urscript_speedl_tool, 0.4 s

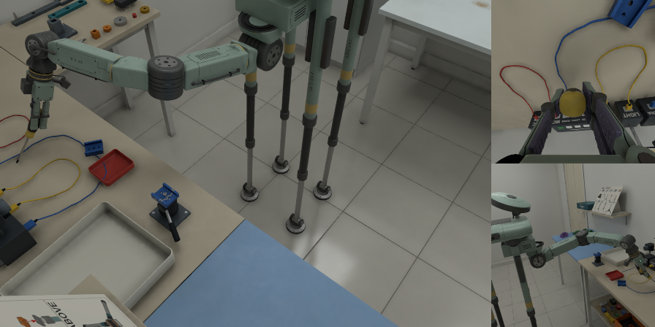R -649 902 944, -35 90 -26, 59 0 -81, 31. Base. Camera 1025, -1 76 65, 100 1 0

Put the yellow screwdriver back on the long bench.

speedl(in_tool([0.123, 0.000, 0.087, 0.01, 0.71, 0.00]), a=5)
rq_move(194)
set_base([0.000, 0.000, 0.000])
